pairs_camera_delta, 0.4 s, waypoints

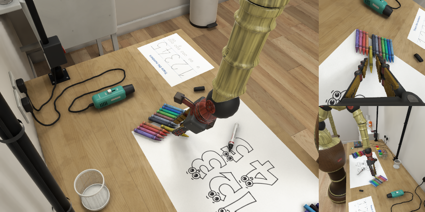R 65 70 995, -33 29 90, 44 -79 42, 26. Camera 835, -4 -67 -74

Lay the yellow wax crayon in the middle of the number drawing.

position x=+2 y=+16 z=+15 rotation rx=+0.0 ry=-0.1 rz=+0.0 grip=-5
